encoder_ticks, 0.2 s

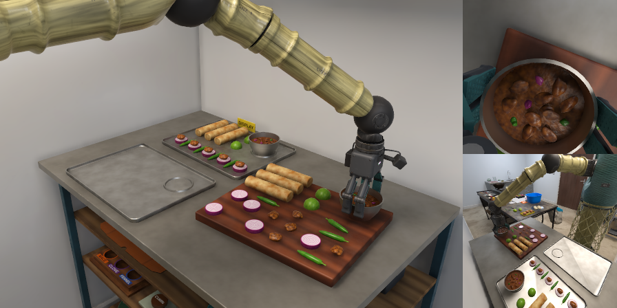R joints 96 11 -41 58 52 -54 41, 842 -648 60, 0 -1 -100, -100 7 0, 103. Torso joints 799. Base. Camera -115 -866 639, 76 48 -43, 53 -85 0
3144,2169,1577,2707,2639,1437,2517,103,799,0,0,2048

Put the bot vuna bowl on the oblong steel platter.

3144,2169,1578,2707,2639,1438,2516,97,799,0,0,2048
